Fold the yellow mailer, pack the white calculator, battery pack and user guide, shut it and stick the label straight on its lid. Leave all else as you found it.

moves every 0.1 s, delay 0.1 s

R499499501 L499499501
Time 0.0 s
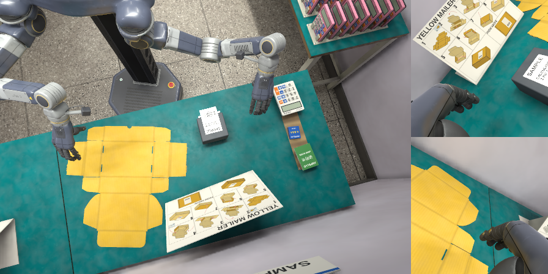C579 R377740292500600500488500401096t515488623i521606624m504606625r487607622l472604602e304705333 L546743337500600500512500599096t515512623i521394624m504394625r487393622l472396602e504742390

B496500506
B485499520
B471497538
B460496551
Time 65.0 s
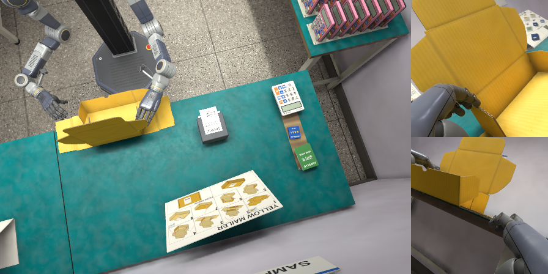C579 R324809347567567468539432438096t515464606i521630607m504630608r488631605l469625583e311789444 L427779329466581453528557577093t515506625i521401625m504395624r488400622l472400605e433781440

R514507477499504498500
R511501476
R507498482
R503499491
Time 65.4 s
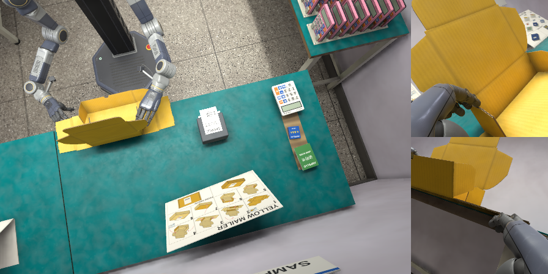C579 R329811338567564464534429438096t515464606i521630607m504630608r488631605l469625583e307789443 L427779329466581453528557577093t515506625i521401625m504395624r488400622l472400605e433781440

hold
hold
Rr498502499
R502495499500500501500t500507506i500492507m500492507r498492507l502493508
R501486499t500512510i500488510m500488510r498488510l503490511
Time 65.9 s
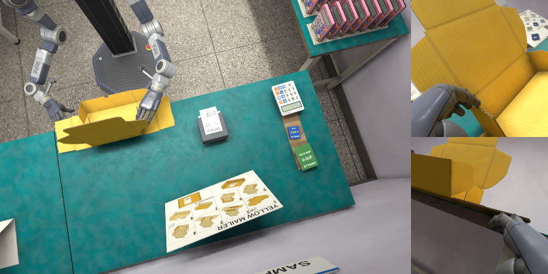C579 R329811337567564463534429438096t515464606i521630607m504630608r489630605l469625583e306789441 L427779330466581453528557577093t515506625i521401625m504395624r488400622l472400605e433781440

R501479498i500489509m500488509r499489509l502490510
R502477496t500508506i500488509m500488509r500488508l501489509
R503476494501501500500t500505503i500488508m500488508r500488507l500489509
R505474494t500504502i500487507m500488506r500489505l500490507
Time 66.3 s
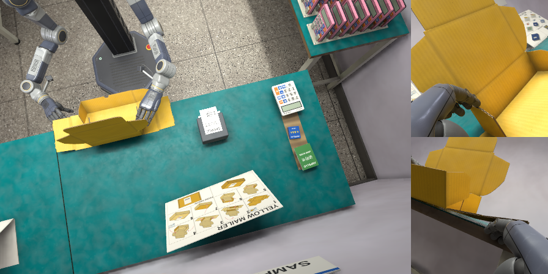C579 R330803336567564463534429438096t515476616i521617618m504616620r487615617l472613596e306789442 L427779330466581453528557577093t515506625i521401625m504395624r488400622l472400605e433781440

R508473495502503502500t500504502i500484505m500487503r500490502l500490506
R511473495503505503500t500505503i500488502m500489500r500495500l500492505
R515474496505507503500t500508505m500496500r500496500 Lm499536498
R517474497507509504500t500509504m500497500r500497500
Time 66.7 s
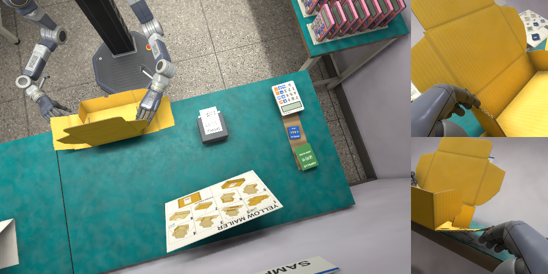C579 R332792334564567461532432434096t515482620i521598626m504599626r488600622l472600604e306789442 L427779329466581453528557577093t515506625i521401626m504395624r488400622l472400605e433781440

R518474498508511504500t500514503i500501500
R519474498508511504500t500510503i500496501m500496500
R521476499509512504500t500520504i500489502m500493500
R522478499509512504500t501529503i500484501m500491500e483499486
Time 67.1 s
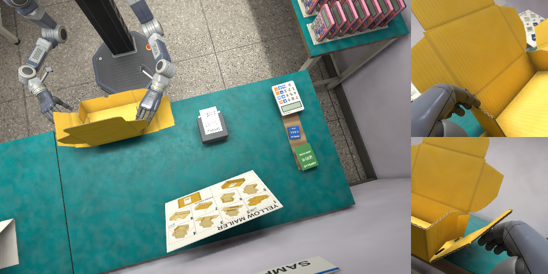C579 R339780333554575461525441423085t515495625i521595626m504596626r488597622l472598606e306789442 L427779330466581453528557577093t515506625i521401625m504395624r488400622l472400605e433781440

R521483501506514503500t501523502i500490500m500494500
R517491503502516501500t500510500i500498500m500498500
R516495506498517499500t499479496i501519498m500508500 Li500501500
R515497506497518500500i501522498
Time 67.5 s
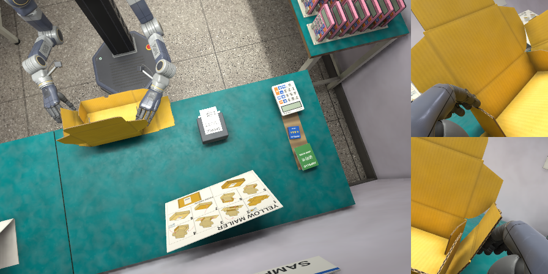C579 R347773334542580457510449415049t516520628i520580627m504588626r488597622l472598606e303789439 L427779329466581452528557577092t515506625i521401626m504395624r488400622l472400605e433781440

R515497505496517500500i502520496
R515496504496515501500i501511497 Lm500536499
R513496500497510501500i501504498
R509495494500505500500i501500500
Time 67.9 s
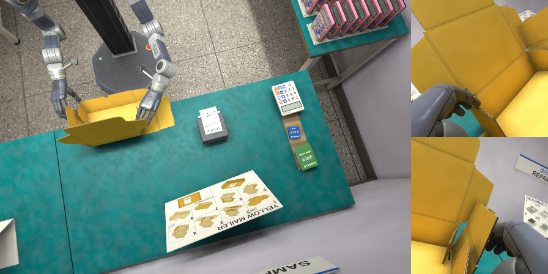C579 R353771336530577444489444418087t515498624i521604623m504596626r488597622l472598606e305789442 L427779330466581453528557577093t515506625i521401625m504395624r488400622l472400605e433781440

R506495491503501500500i501497501
R505496491503500500500t501512501i500504499m500498500r500502500l500501499
R504498491t502525501i499498501m500494500
R504498492501500500500i499497501
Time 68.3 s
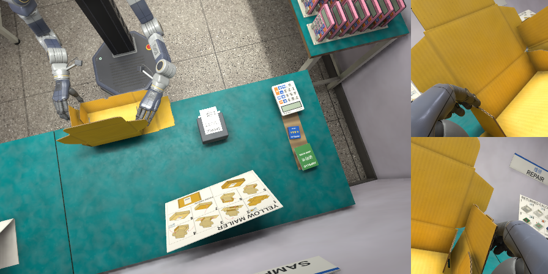C579 R356768333528578444485446418087t514498624i522604623m504596626r488598622l472598606e301788431 L427779330466581453528557577093t515506625i521401625m504395624r488400622l472400605e433781440

R503499491502500501500e492495479
R504499488502499501500t500507499m500492499r500498500l501499501
R506500488503495503500i501493502m500491499r500490500l501492504
R508500492503489506500t502504499r500487500l501489504
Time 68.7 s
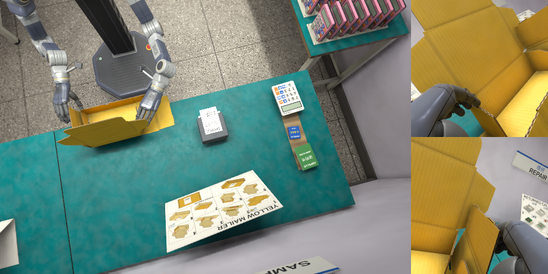C579 R357768330528579445486447416065t513516625i520602624m504589625r488599622l472599605e298786423 L427779330466581453528557577093t515506625i521400625m504395624r488400622l472400605e433781440

R509501496503485508500m500497500 Li499502501m500537498
R510502497503484509500t503502500i501497501 Li499503501
R512503498502484510500t503501500
R513503499501484511500t503500500i502500500m500501500
